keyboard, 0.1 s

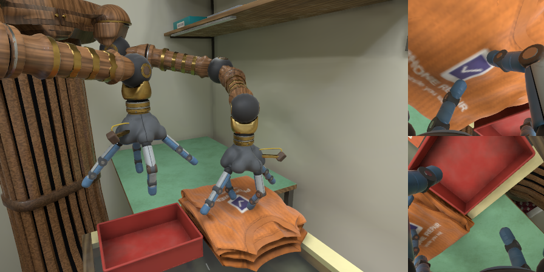R -169 299 645, 0 100 0, -43 0 90, 129, tips 0 -75 179, 146 0 158, 0 74 179, -146 0 157. L 104 410 706, -2 100 -1, 61 1 -79, 51, tips 0 36 179, 146 0 157, 0 -35 179, -144 0 159. Base. Camera 1377, -1 28 96, 100 3 0

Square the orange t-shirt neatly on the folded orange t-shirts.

L> f5
